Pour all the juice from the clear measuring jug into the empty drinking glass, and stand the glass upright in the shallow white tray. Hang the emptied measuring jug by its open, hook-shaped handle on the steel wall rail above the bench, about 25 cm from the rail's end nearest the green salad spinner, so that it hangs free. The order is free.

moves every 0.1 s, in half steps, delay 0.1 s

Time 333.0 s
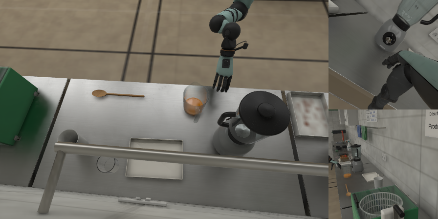C566 R565698379500600500491500400096t515488623i526605624m505606625r484606622l460602603e588668468

hold
R503484492496502500500
R508460481488504501500
R515434468478506500500
R520412462472508499500
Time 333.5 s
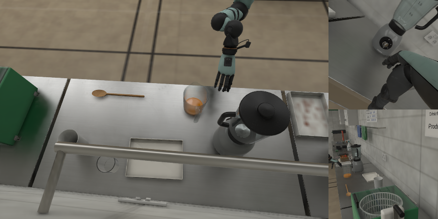C566 R566692376499600494489494401096t515488623i526605624m505606625r484606622l460602603e588668467

R524398457470508499500
R526392459470508497500
R526394463470506497500
R525400465472504497500
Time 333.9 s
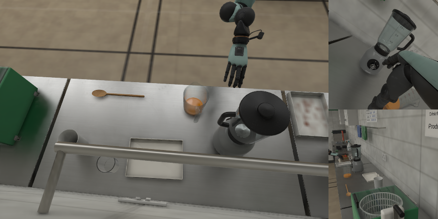C566 R572669366499596471483471406096t515488623i526605624m505606625r484606622l460602603e589667464

R521416472477504496500
R514438478484504498500
R507466489492502499500
R502486498496500498500
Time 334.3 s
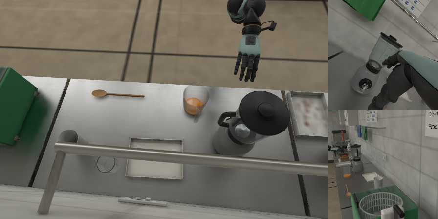C566 R576652359500590457480458412096t515488623i526605624m505606625r484606622l460602603e589666460

hold
hold
hold
B500498500
B502493500
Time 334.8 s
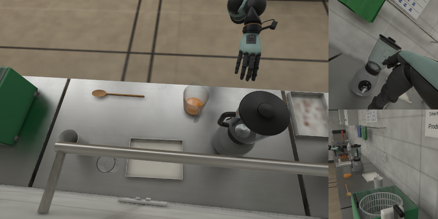C566 R576651359500590456479457412096t515488623i526605624m505606625r484606622l460602603e589665460

R500500498 B503486500
B505478500
B506471501
R498500500 B508465501
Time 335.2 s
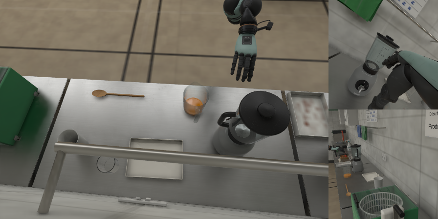C566 R570651358500590456479457412096t515488623i526605624m505606625r484606622l460602603e583666459

B509459500
B510453500
B511448501
B512444501
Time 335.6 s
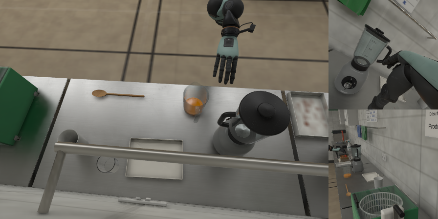C566 R552651356500590456479457412096t515488623i526605624m505606625r484606622l460602603e565666457

B513441501
B514437501
B515435501
B515433501
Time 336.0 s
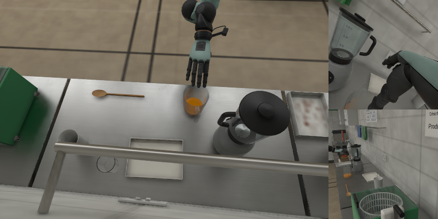C566 R525651352500590456480457412096t515488623i526605624m505606625r484606622l460602603e538666453

B515432501
B515432501
B514432501
B514433501
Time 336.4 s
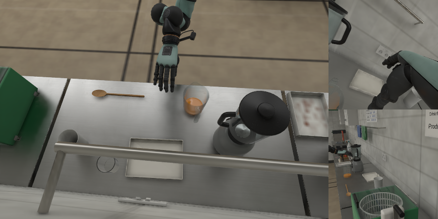C566 R495651348501590456480457412096t515488623i526605624m505606625r484606622l460602603e507666449

B514436501
B514439501
B513443500
B511447500
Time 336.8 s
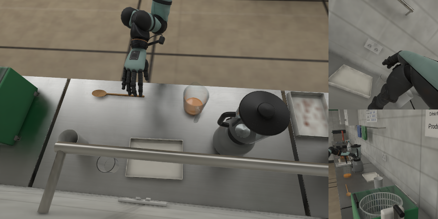C566 R466651344501590456480457412096t515488623i526605624m505606625r484606622l460602603e478666445

B510451501
B510456501
B509462500
B507468500
